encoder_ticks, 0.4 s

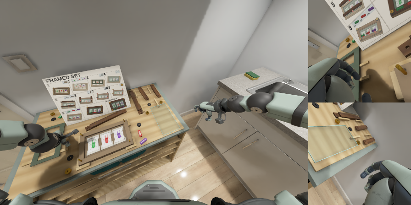R joints 152 53 16 117 23 -10 -68, 478 -266 971, -1 0 -100, 82 58 0, 39, tips 12 4 96, 13 74 97, 6 36 62, -8 34 55. L joints 161 41 -24 132 30 31 8, 358 471 905, 4 2 -100, -62 -79 -4, 18, tips 14 -17 90, 14 -59 91, 5 -36 62, -9 -34 56. Torso joints 717. Base. Head 0 47. Camera 132 1 1450, 68 0 -73, 0 -100 0
3775,2653,2226,3378,2307,1935,1271,39,12,4,96,13,74,97,6,36,62,-8,34,55,3876,2519,1773,3555,2388,2400,2144,18,14,-17,90,14,-59,91,5,-36,62,-9,-34,56,717,0,0,2048,2048,2582

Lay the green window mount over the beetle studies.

3771,2651,2227,3376,2305,1936,1271,39,12,4,96,13,74,97,6,37,61,-8,34,54,3899,2533,1419,3351,1875,2160,1632,17,14,-19,90,14,-60,92,6,-36,62,-9,-34,55,717,0,0,2048,2048,2582
